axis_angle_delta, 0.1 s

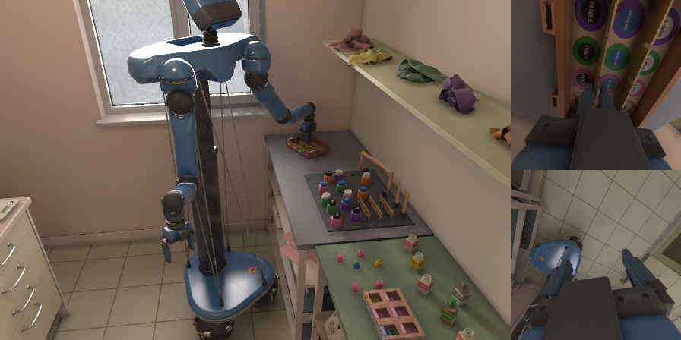R 336 -471 982, 5 -5 -100, 0 -100 5, 94. L -7 767 903, 0 0 -100, -22 -97 0, 15. Base. Camera 1295 -1013 1947, -61 61 -50, 71 70 -2

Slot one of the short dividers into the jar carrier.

right position: 0.0 0.0 0.0
left position: 0.0 0.0 0.8
base: 0.0 0.0 0.0
